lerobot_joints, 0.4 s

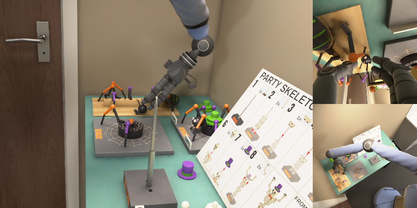R joints 85 16 -127 44 -68 60 -94, 876 -172 855, -44 45 -78, -81 -57 12, 38, tips 0 -31 177, 15 29 178, -15 29 178. Torso joints 808. Base. Camera 20 -826 1276, 75 55 -37, 61 -79 8
{"j1.pos": 85.3, "j2.pos": 16.2, "j3.pos": -126.9, "j4.pos": 44.1, "j5.pos": -68.3, "j6.pos": 60.4, "j7.pos": -93.9, "grip.pos": 25, "thumb_x.pos": 0.0, "thumb_y.pos": -31.1, "thumb_z.pos": 176.8, "index_x.pos": 15.2, "index_y.pos": 29.3, "index_z.pos": 178.1, "middle_x.pos": -15.2, "middle_y.pos": 29.1, "middle_z.pos": 177.9, "t1.pos": 807.9, "forward.pos": 0.0, "left.pos": 0.0, "turn_left.pos": 0.0}

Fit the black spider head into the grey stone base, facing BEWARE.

{"j1.pos": 85.7, "j2.pos": 15.2, "j3.pos": -128.5, "j4.pos": 44.7, "j5.pos": -67.5, "j6.pos": 59.6, "j7.pos": -95.3, "grip.pos": 25, "thumb_x.pos": 0.0, "thumb_y.pos": -31.1, "thumb_z.pos": 176.0, "index_x.pos": 15.2, "index_y.pos": 30.1, "index_z.pos": 177.9, "middle_x.pos": -15.2, "middle_y.pos": 29.2, "middle_z.pos": 177.5, "t1.pos": 807.9, "forward.pos": 0.0, "left.pos": 0.0, "turn_left.pos": 0.0}
